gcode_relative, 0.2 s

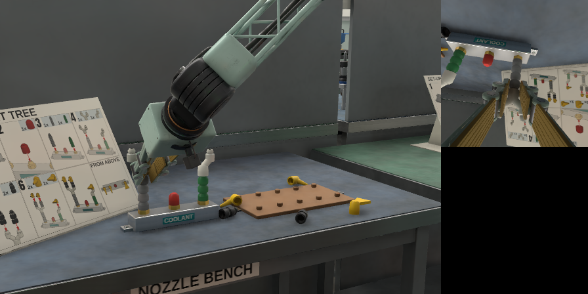R 475 991 932, 79 0 -62, -1 100 0, 24. Base. Camera -732 1466 1263, 86 -47 -21, -48 -88 1

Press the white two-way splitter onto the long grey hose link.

G91 G1 X-0.2 Y0.0 Z1.0 A0.0 B0.0 C0.0 S0.0
